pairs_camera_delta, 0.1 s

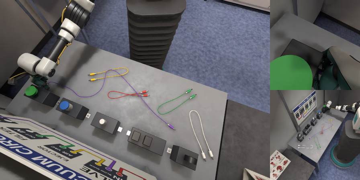R -528 -3 735, 20 67 71, -87 -21 45, 0, tips 15 36 105, 18 58 108, 7 45 62, -10 43 56, -22 42 51. Base. Camera 718, 0 -35 -94

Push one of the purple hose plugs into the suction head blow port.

position x=+1 y=+8 z=-7 rotation rx=-0.5 ry=-0.4 rz=-0.4 thumb thumb_x=+5 thumb_y=+23 thumb_z=-15 index index_x=+6 index_y=-25 index_z=-19 middle middle_x=+0 middle_y=+0 middle_z=+0 ring ring_x=+0 ring_y=+0 ring_z=+0 little little_x=+0 little_y=+0 little_z=+0 | base forward=+0 left=+0 turn_left=+0.0
